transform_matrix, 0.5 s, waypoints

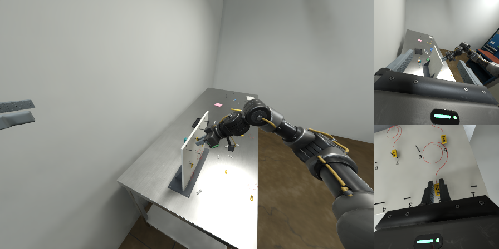R 577 -139 307, 38 57 -72, -83 55 0, 14. L 415 289 606, 62 -77 -12, -77 -63 11, 110. Base. Camera 137 -13 733, 81 -12 -58, -15 -99 0
right matrix: -0.396 -0.835 0.382 0.577 -0.606 0.550 0.574 -0.139 -0.690 -0.004 -0.724 0.307; gripper: 0.014
left matrix: 0.163 -0.767 0.620 0.415 -0.027 -0.632 -0.775 0.289 0.986 0.110 -0.124 0.606; gripper: 0.110
base: 0.000 0.000 0.000

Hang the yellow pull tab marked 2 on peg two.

right matrix: -0.396 -0.834 0.384 0.581 -0.606 0.552 0.573 -0.134 -0.690 -0.005 -0.724 0.305; gripper: 0.000
left matrix: 0.163 -0.768 0.620 0.415 -0.027 -0.632 -0.775 0.289 0.986 0.109 -0.124 0.606
